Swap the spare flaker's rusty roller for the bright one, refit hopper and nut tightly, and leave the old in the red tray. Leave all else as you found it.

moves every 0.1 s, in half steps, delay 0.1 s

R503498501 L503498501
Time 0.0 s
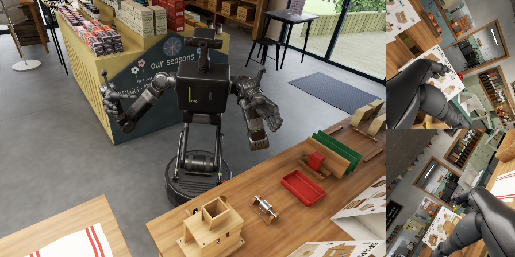C538 R436636464587484454453496412096t515488623i521606624m504606625r487607622l472604602e411717539 L564621424451493413415481550096t515512623i521394624m504394625r487393622l472396602e587696479

R503494503 L503494503e492500501
R502484506e488482515 L502484506e472494505
R502470506498500501500e482464527 L503472508498500501500e459486510
R502460506e483450531 L503458508e453476516
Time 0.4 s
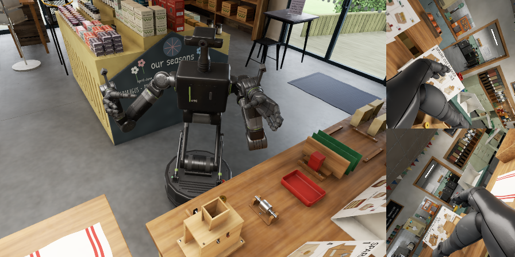C538 R437634464587484454453496412096t515488623i521606624m504606625r487607622l472604602e410716540 L564619424450493414416481550096t515512623i521394624m504394625r487393622l472396602e585695479

R502450506e486442528 L502450506e454464520
R504444505e485434524 L503444503e454454520
R503442503e486434522 L503444501e460450518
R503446501e489438518 L503448501e466452518
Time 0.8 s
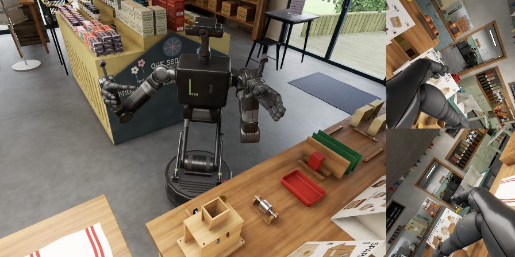C538 R437624465587484454453495412096t515488623i521606624m504606625r487607622l472604602e407704546 L564608425450492414416482550096t515512623i521394624m504394625r487393622l472396602e576688483

R502450499e493442517 L503452501e472454518
R503452501e495446517 L503454501e475456519
R503456501e499450515 L503458501e479458518
R503454501e496448514 L503454501e479456518
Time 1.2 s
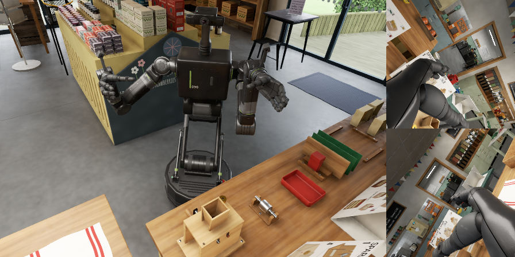C538 R437613465587484454453496412096t515488623i521606624m504606625r487607622l472604602e405690550 L564598425450492414415482550096t515512623i521394624m504394625r487393622l472396602e569676487

R503454501e496446514 L503454501e478454516
R503454501e496446514 L503456501e480456515
R503454501e496448512 L503456501e480456515
R503456501e498450511 L503458501e482456515
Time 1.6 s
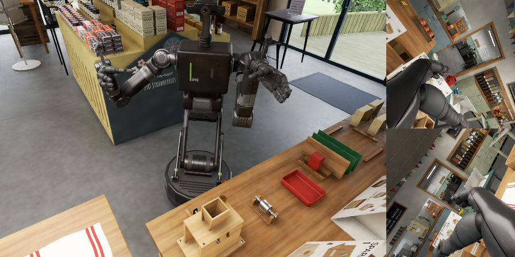C538 R437606464587484454453496412096t515488623i521606624m504606625r487607622l472604602e405682552 L564590424450492414416482550096t515512623i521394624m504394625r487393622l472396602e566669490

R503456501e496448512 L504456501e479454514
R503456501e496448512 L504458501e479454514
R503456501e496448512 L503456501e479454512
R502454499e495446510 L503456501e479452512
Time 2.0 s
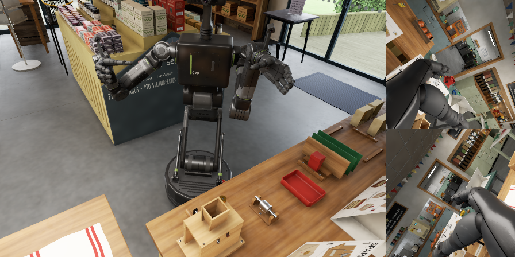C538 R437596464587484454453496412096t515488623i521606624m504606625r487607622l472604602e404669555 L564581424450492414416482550096t515512623i521394624m504394625r487393622l472396602e561658493

R502456499e493446511 L503456501e479452512
R503454501e493446511 L502456499e476452510
R503456501e491446511 L502456499e474450509
R503456501e491448511 L503460501e470452511
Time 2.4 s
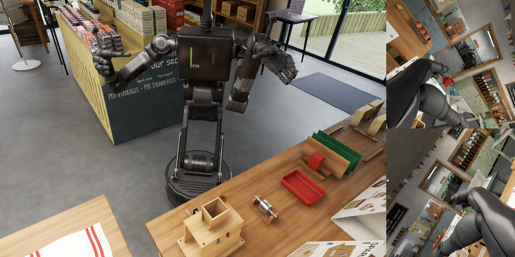C538 R436587464587484454453496412096t515488623i521606624m504606625r487607622l472604602e402658557 L564572424450492414416482550096t515512623i521394624m504394625r487393622l472396602e557648495

R503464501e493452515 L503466501502500499500e470458512
R503474501e495460517 L503474501e471466514
Re494472515 Le472478512
R503494503502500499500
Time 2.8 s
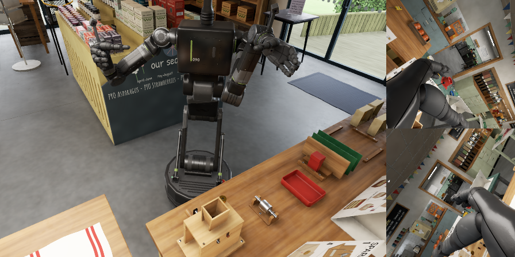C538 R436582463587484454453496412096t515488623i521606624m504606625r487607622l472604602e401650560 L564567423450493414415482550096t515512623i521394624m504394625r487393622l472396602e551641498

R503496503
hold
hold
hold
B501500501
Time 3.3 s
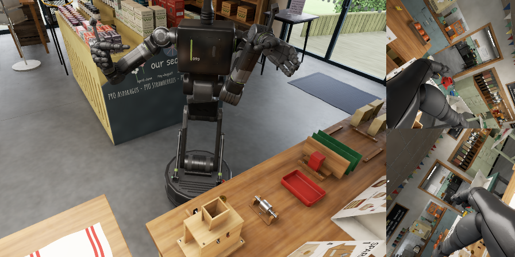C538 R436582464587484454453497412096t515488623i521606624m504606625r487607622l472604602e401650560 L564568423450493413415482550096t515512623i521394624m504394625r487393622l472396602e550641498

R503496503 B506497505
B516493512
B527489520
B536485528
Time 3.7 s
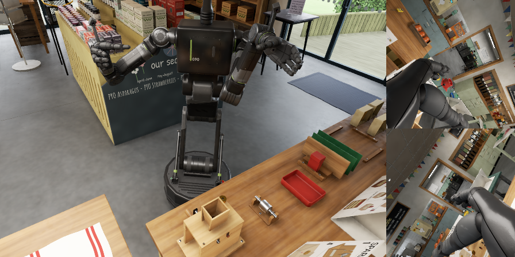C538 R437581460588484456455496411096t515488623i521606624m504606625r487607622l472604602e399650556 L566567423452492412414482548096t515512623i521394624m504394625r487393622l472396602e550641496

B544482534
B551480540
B556478543
B560476546
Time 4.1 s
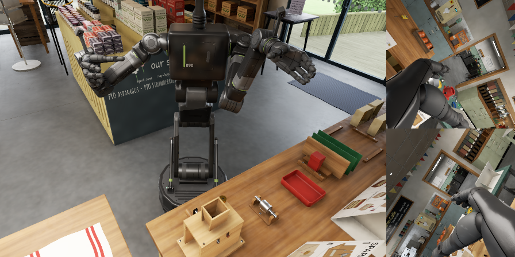C538 R440582431593484466465497407096t515488623i521606624m504606625r487607622l472604602e393650527 L571567407462493408410482539096t515512623i521394624m504394625r487393622l472396602e549641482

B561476547
B562476548
B560477547
L506498504 B557478544
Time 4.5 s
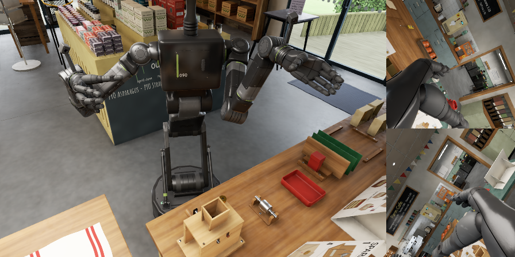C538 R450582391597484481480497402096t515488623i521606624m504606625r487607622l472604602e388650474 L583567388477493403405482524096t515512623i521394624m504394625r487393622l472396602e550641456

B550480539
B544483534
B535486527
B526489520
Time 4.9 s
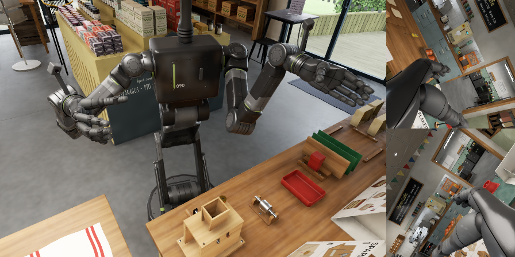C538 R459583368598484490489497401096t515488623i521606624m504606625r487607622l472604602e389650448 L592568378486493401403482515096t515512623i521394624m504394625r487393622l472396602e552641444

B515493513
B506498505
hold
hold
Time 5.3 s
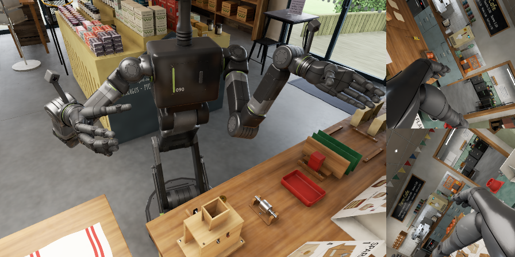C538 R462582361598484493492496400096t515488623i521606624m504606625r487607622l472604602e391650436 L595567376489493401402482512096t515512623i521394624m504394625r487393622l472396602e553641438

hold
hold
hold
hold
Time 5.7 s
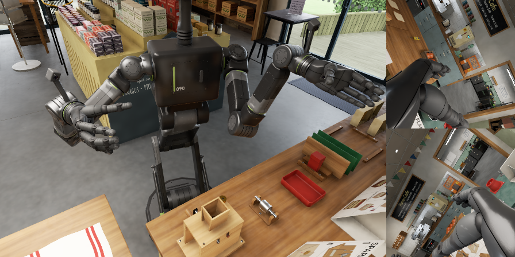C538 R463582361598484493492497400096t515488623i521606624m504606625r487607622l472604602e391650436 L596567376489493401402482512096t515512623i521394624m504394625r487393622l472396602e553641438

hold
hold
hold
hold
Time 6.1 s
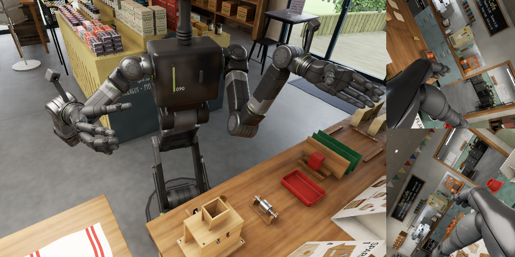C538 R463582361598484493492497400096t515488623i521606624m504606625r487607622l472604602e391650435 L596567376489493401402482512096t515512623i521394624m504394625r487393622l472396602e553641438

hold
Lr500503501
Li501500500m501500500r500525500l501510505
Li502500500m502500500r501555484l504540505
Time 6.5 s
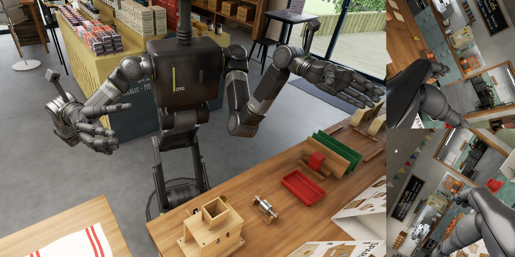C538 R462582361598484493492497400096t515488623i521606624m504606625r487607622l472604602e391650435 L596567375489493401402482512096t515512623i521394624m504394625r487399623l472397603e553641438

Lr502560458l507563484
Li502500500r503540445l506553458
Lr501514460l502526457
Lr501502483l501504471
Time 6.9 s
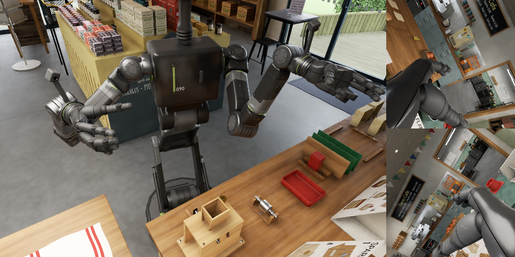C538 R463582361598484493492497400096t515488623i521606624m504606625r487607622l472604602e391650435 L596567375489493401402482512096t515512623i524395624m506394625r490460570l478462571e553641438

Lr500500496
R503498503t500503501i500497501m500497500r500497500l500498501 L501500504t500497501i500506501m500503500l501500495
R503504503499498504500t500508501i500492501m500491500r500491500l500494503 L498504505501502497500t500491501i500512501m500509500e510510505
R505514502497496510500t500512501i500489501m500488500r500488500l500492504 L491512505506504494500t500489501i500514501m500512500e522516509
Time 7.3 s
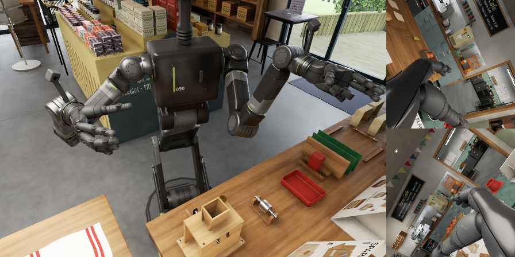C538 R463582361598484493492497400096t515489623i521604625m504605625r488605622l472603603e391650435 L595568375489493401402482512096t515511623i524398625m506395625r490460566l479462560e553641438

R508530499495492517500t500512500i500488500m500488500r500488500 L486526507511508490500t500489500i500512500m500512500e535524515
R513544495493490523500t500506501i500498500m500499500r500495500l500495502 L478538510516512486500t500489500i500511500m500512500e546532522
R517556494493486530500t501525500i500487501m500493500r500495500l501495502 L470548511521516480500t500487500i500511500m500512500e564538531
R519558493491486535500t500503500i500497500m500496500 L465554510522518478500t500486500i500511500m500512500e574538538
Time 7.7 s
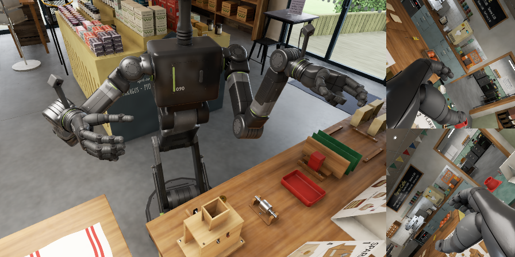C538 R464590360600497499498493400077t515502625i521593626m504594625r488593622l472595607e391649436 L591574376483503402402488517069t515497624i524414626m506411625r490460566l479461560e560646441

R519562493492486537500t501518499i500490500m500494500 L463558511524518477500t500488500i500511500m500512500e580532540
R519562493492486537500t499490499i500503499m500499500l500498501 L462558511524520477500t500490500i500505500m500510500e580524542
R517564494492484537500 L462556511526520476500t500497500i500504500m500505500e583514543
R519564493492484537500 L461558509526520476500t500498500m500503500e581506544
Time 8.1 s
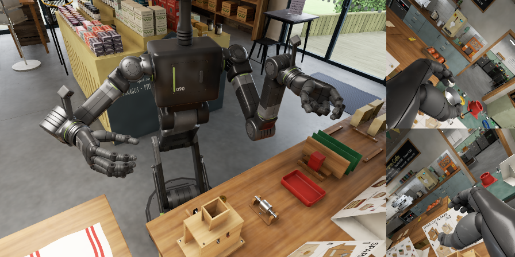C538 R468604359597522508511489401060t515512625i521586626m504589625r488590622l473592608e391648434 L583587378473522406404501528042t515482624i524425626m506425625r490460566l479461560e575653449

R518564492491484535500 L461556509524518477500t500501500i500502500e576498541
R521564493491486535500l500501500 L461558509524520479500t500492499i499505499m500505499r500500498l500499498e556498533
R521564493492486537500 L461558509526520476500t500498500i500500499m501501500r500500499l500499500e533502522
R521564495492486537500 L461558509526520476500t500494499i500502499m500503499l500500499e515506514
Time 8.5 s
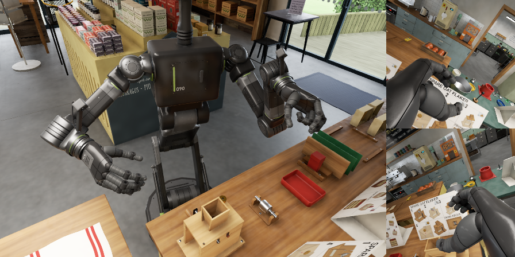C538 R471620357586548517526488404069t514504624i521589625m504589625r488590622l472591608e393645429 L574601380466544417410511542034t515478624i523430625m506429625r490460565l478461559e590653457

R519564493492484537500 L461558509524518477500t500502500i500497500m500498500r500500501l500500501e508506512
R521564495491484535500 L461556509524518477500
R521564495491486535500 L461556509524518477500i500498501m500498501
R521566495492486537500 L460558507524518479500
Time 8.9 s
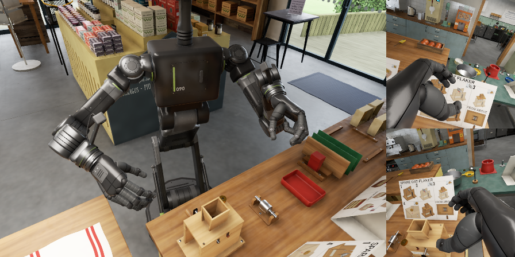C538 R474633355572566522538490408070t514504624i521589625m504589625r488590622l473591609e395643426 L567612381466561428417516554037t515479624i523427625m506427625r490460566l478461560e591655459

R521564495492486537500 L458558508524518479500
R521564495491484535500 L458558508526520476500
R520558497492486532500 L458558508524520477500
R518550498493488528500 L458558508524518477500
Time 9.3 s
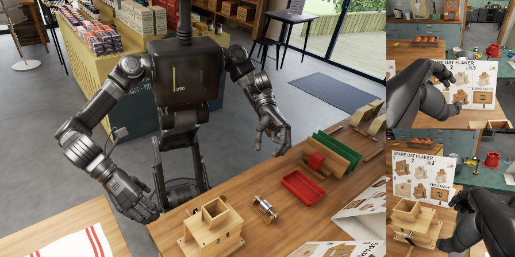C538 R478649354549584525550497414070t514504624i521589625m504589625r488590622l473591609e401642420 L557626383469579447429519568038t515480624i523427626m506427626r490460566l478461560e591655460

R515536499495492521500 L458558508524518477500
R508522499496496512500 L458556508524518477500e497494491
R504508501498498505500 L458558506524518477500
L458560506524518477500
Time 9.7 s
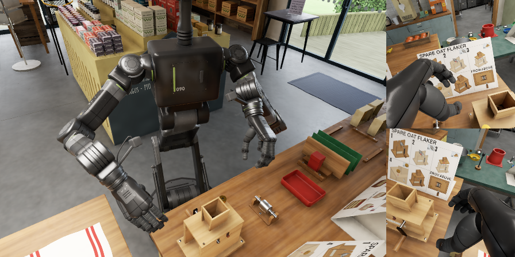C538 R479654353539589525554500416070t514504624i521589625m504589625r488590622l473591609e403642419 L550637385476589461440518578038t515480624i523427626m506427626r490460566l478461560e590655459

L456560507524518479500
L456560507524518479500
L459562504524516479500
L461564499523514481500e480494484
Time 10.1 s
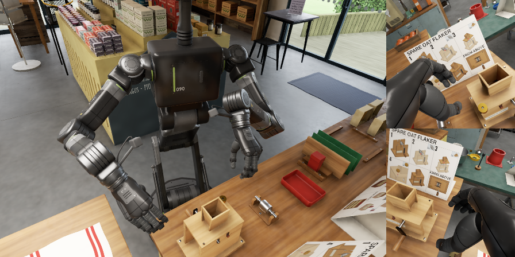C538 R479654353539589524554500416070t514504624i521589625m504589625r488590622l473591609e403642419 L541650386487597479452512587038t515480624i523427626m506427626r490460566l478461560e587655456

L466566493520510485500e492484482
L470566487517506488500e499474479
L476562485516502490500e499472479
L482552485513500494500e495476480
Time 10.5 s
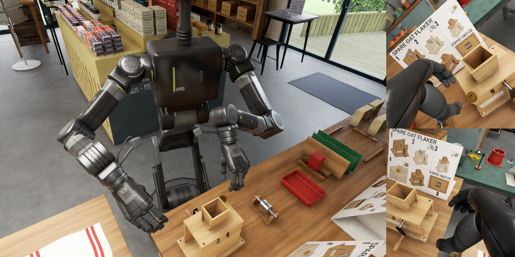C538 R479654353539589524554500416070t514504624i521589625m504589625r488590622l473591609e403642419 L535664385497600494458505591038t515480624i523427626m506427626r490460566l478461560e584652453

L488538489509500497500e495482485
L492524494506500498500e499488490
L497508499
hold
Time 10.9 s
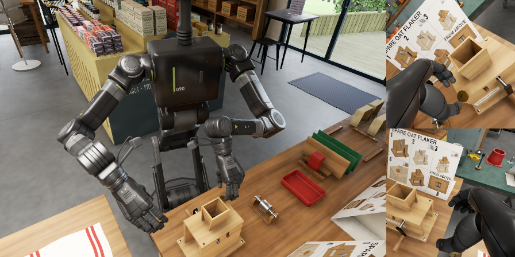C538 R479654353539589524554500416070t514504624i521589625m504589625r488590622l473591609e403642419 L532672383500600500458500591038t515480624i523427626m506427626r490460566l478461560e584648449

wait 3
R503496503
R504496505 L504496505
hold
hold
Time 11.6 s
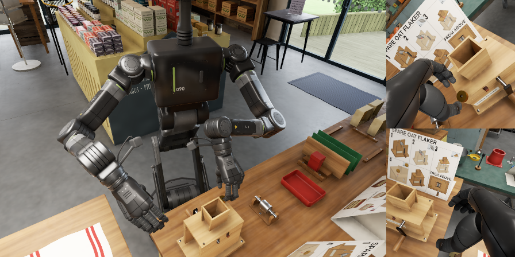C538 R479654353539589524554500416070t514504624i521589625m504589625r488590622l473591609e403642419 L533671383500600500458500591038t515480624i523427626m506427626r490460566l478461560e584648449

L501498502
hold
hold
L501502502
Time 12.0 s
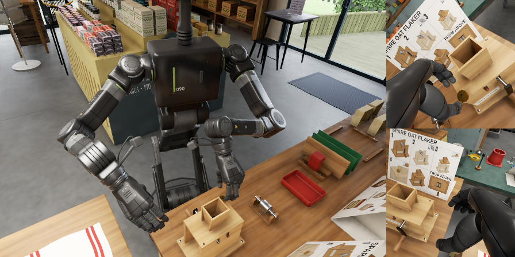C538 R479654353539589524554500416070t514504624i521589625m504589625r488590622l473591609e403642419 L533671383500600500458500591038t515480624i523427626m506427626r490460566l478461560e584648449

L501510502500502500500
L499522503
L501530502500504500500
L501534502
